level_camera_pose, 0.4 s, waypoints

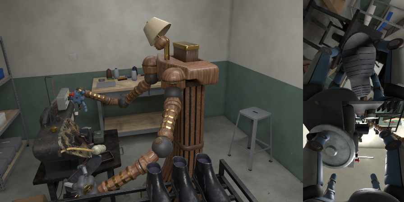R -641 657 1759, 13 0 -99, 70 -70 9, 195, tips 0 -105 181, 110 0 179, 0 110 179, -110 0 179. L -472 933 1155, -53 31 79, -83 -37 -42, 96, tips 0 78 178, 39 -7 178, 3 -38 178, -75 12 178. Base. Camera 1823, -1 36 93, 100 4 0
R340664690513500401570430509195t500500500i500500500m500500500r500500500 L382733539447531579417463458096t500500500i500500500m500500500r500500500 B500500500

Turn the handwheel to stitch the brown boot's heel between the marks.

R323653686512500401570429508195t500492497 L382733539447531579417462460081t502465494i462528477m489540477r537464491 B501500500
